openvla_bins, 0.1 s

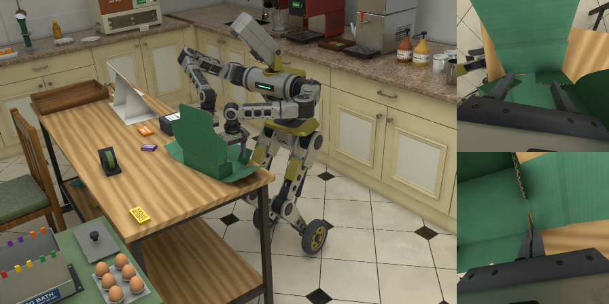R -102 -59 2089, -4 94 35, -70 -28 65, 2. L 25 23 1881, 6 89 45, -89 25 -37, 75. Base. Camera 1781, -8 -88 -46

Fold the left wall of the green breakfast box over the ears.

125 130 127 135 131 122 8 128 128 128 128 128 128 176 128 128 128
